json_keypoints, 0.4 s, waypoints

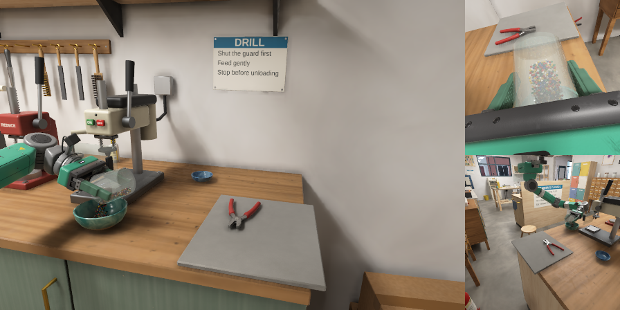R 441 138 966, 5 -92 -38, -100 -6 0, 76. Camera -121 -289 1239, 94 21 -26, 22 -97 3
{"arm": {"points": [434.9, 249.1, 1012.1, 489.0, 141.0, 966.4, 393.3, 135.6, 966.5]}}

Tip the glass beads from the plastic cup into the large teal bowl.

{"arm": {"points": [432.1, 261.6, 996.6, 487.7, 149.3, 969.1, 396.7, 141.3, 969.3]}}
